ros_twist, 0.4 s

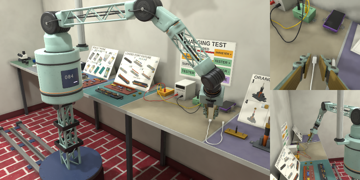R 910 459 53, -22 52 -83, 93 38 -1, 29. Base. Camera 1479 -757 670, -66 67 -34, 71 70 -1

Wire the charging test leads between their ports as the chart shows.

twist: {linear: {x: 0.001, y: 0.001, z: -0.052}, angular: {x: 0.00, y: 0.00, z: 0.00}}
gripper: {position: 0.029}
cmd_vel: {linear: {x: 0.000, y: 0.000}, angular: {z: 0.000}}
